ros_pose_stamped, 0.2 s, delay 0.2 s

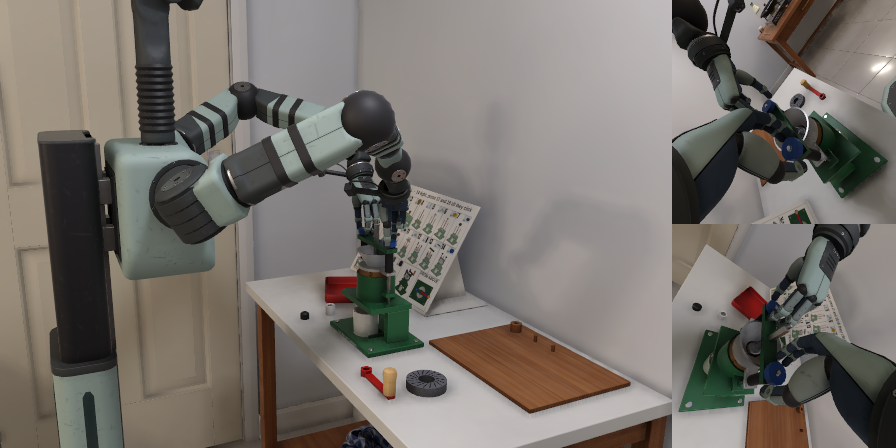R 514 -42 243, -1 0 -100, 57 82 -1, 39, tips 13 13 104, 21 65 105, 6 65 105, -8 33 53. L 512 74 242, 0 1 -100, 0 100 1, 39, tips 12 -14 104, 20 -65 105, 6 -66 105, -8 -34 53. Base. Camera -131 -1227 609, 39 89 -24, 92 -40 0
right_pose: {position: {x: 0.5136, y: -0.0422, z: 0.2427}, orientation: {x: -0.299, y: -0.954, z: 0.003, w: 0.006}}
right_gripper: {position: 0.0395}
right_thumb: {thumb_x: 0.0132, thumb_y: 0.0128, thumb_z: 0.1043}
right_index: {index_x: 0.0205, index_y: 0.0651, index_z: 0.1050}
right_middle: {middle_x: 0.0057, middle_y: 0.0647, middle_z: 0.1050}
right_ring: {ring_x: -0.0081, ring_y: 0.0333, ring_z: 0.0533}
left_pose: {position: {x: 0.5121, y: 0.0740, z: 0.2421}, orientation: {x: 0.002, y: 1.000, z: 0.003, w: 0.001}}
left_gripper: {position: 0.0392}
left_thumb: {thumb_x: 0.0124, thumb_y: -0.0137, thumb_z: 0.1041}
left_index: {index_x: 0.0198, index_y: -0.0653, index_z: 0.1053}
left_middle: {middle_x: 0.0057, middle_y: -0.0656, middle_z: 0.1049}
left_ring: {ring_x: -0.0081, ring_y: -0.0344, ring_z: 0.0526}
base: {forward: 0.0000, left: 0.0000, turn_left: 0.000}

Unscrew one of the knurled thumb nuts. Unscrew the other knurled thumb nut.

right_pose: {position: {x: 0.5149, y: -0.0426, z: 0.2418}, orientation: {x: -0.680, y: -0.733, z: 0.001, w: 0.004}}
right_gripper: {position: 0.0222}
right_thumb: {thumb_x: 0.0126, thumb_y: 0.0219, thumb_z: 0.1044}
right_index: {index_x: 0.0198, index_y: 0.0557, index_z: 0.1051}
right_middle: {middle_x: 0.0057, middle_y: 0.0554, middle_z: 0.1050}
right_ring: {ring_x: -0.0081, ring_y: 0.0339, ring_z: 0.0559}
left_pose: {position: {x: 0.5118, y: 0.0735, z: 0.2424}, orientation: {x: 0.431, y: 0.902, z: 0.002, w: 0.003}}
left_gripper: {position: 0.0222}
left_thumb: {thumb_x: 0.0125, thumb_y: -0.0217, thumb_z: 0.1042}
left_index: {index_x: 0.0198, index_y: -0.0554, index_z: 0.1053}
left_middle: {middle_x: 0.0057, middle_y: -0.0564, middle_z: 0.1049}
left_ring: {ring_x: -0.0081, ring_y: -0.0334, ring_z: 0.0553}
